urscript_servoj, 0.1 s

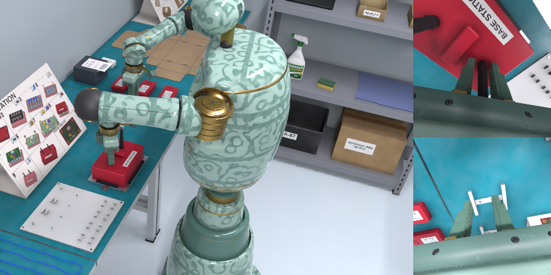R joints 80 56 -91 115 -134 98 38, 413 -251 130, 0 -1 -100, 12 99 -1, 30. L joints 102 15 -128 105 104 -62 129, 396 73 76, -1 0 -100, -42 91 0, 24. Torso joints 368. Base. Camera -62 1337 1226, 8 -79 -61, -98 -18 10
servoj([1.3990, 0.9714, -1.5899, 2.0091, -2.3391, 1.7067, 0.6599]) # right
rq_move(185) # right
servoj([1.7788, 0.2684, -2.2378, 1.8284, 1.8126, -1.0814, 2.2587]) # left
rq_move(200) # left
set_torso([0.368])
set_base([0.000, 0.000, 0.0000])

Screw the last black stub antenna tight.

servoj([1.7955, 0.2600, -2.2577, 1.8318, 1.8160, -1.0562, 2.4885]) # left
set_base([0.000, 0.000, -0.0002])
